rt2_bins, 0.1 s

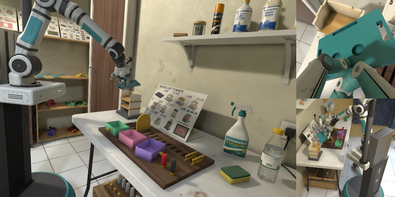R 555 237 1016, 15 64 -75, 17 -77 -62, 10, tips 0 -1 142, -20 7 93, 8 17 151, -8 17 152, -98 -32 140. Base. Camera 730 -898 1153, -1 98 -20, 99 3 10

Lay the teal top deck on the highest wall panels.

0 124 139 134 145 128 114 255 128 128 128 128 128 128 128 128 128 128 128 128 128 128 128 128 128 128
